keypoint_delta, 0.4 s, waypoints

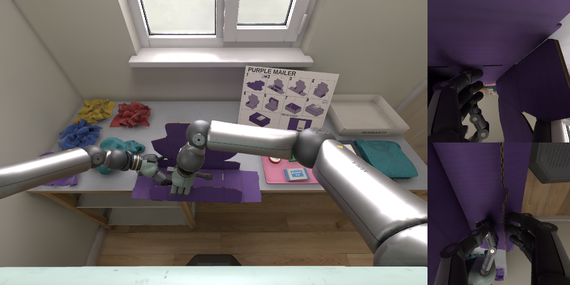R -131 649 309, -29 95 12, -2 12 -99, 32, tips 0 -28 145, 23 26 147, 0 22 146, -23 26 146. L -162 680 386, 82 56 14, -8 -14 99, 54, tips 0 37 145, 23 -35 146, 0 -35 147, -23 -35 147. Base. Head 0 52. Camera 1480, 0 79 62, 100 0 0

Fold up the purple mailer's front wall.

R502503507500500501500499492t500499500i500495499m500504500r500499500 L498516496498501499497503508t500497500i500493502m500500500r500500500 B500500500 E499499
